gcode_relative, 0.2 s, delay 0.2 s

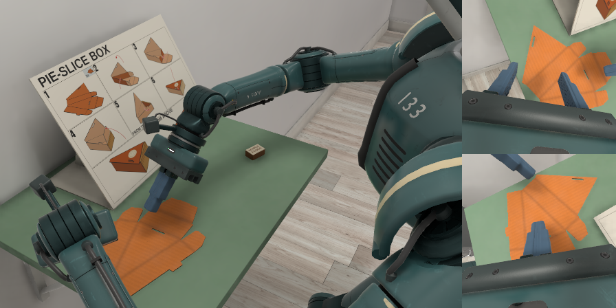R 508 30 77, 26 63 -73, 92 -39 -1, 0. L 574 158 78, 43 -49 -76, -69 -72 7, 70. Base. Camera 171 562 635, 27 -77 -58, -94 -34 1

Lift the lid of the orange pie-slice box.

T1 G91 G1 X1.4 Y9.6 Z-25.0 A0.0 B0.0 C0.0 S0.3
T2 G91 G1 X-4.1 Y-1.2 Z-6.3
